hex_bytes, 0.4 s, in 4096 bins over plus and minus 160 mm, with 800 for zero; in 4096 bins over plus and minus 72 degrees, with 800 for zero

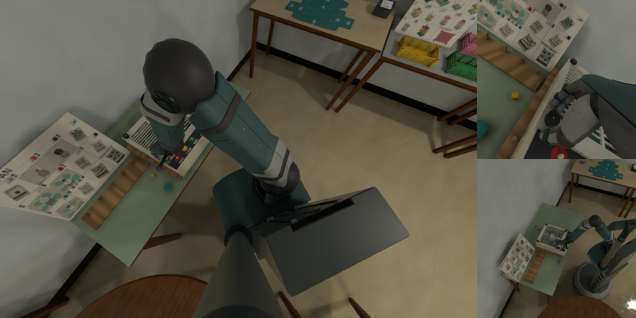R -351 700 272, -9 99 -13, -84 0 54, 40, tips 14 18 124, 24 74 125, 6 73 125. Base. Camera 1573, 0 93 36, 100 0 0

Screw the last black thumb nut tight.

8108027A78008008009807F8820803800800800800800800800800800
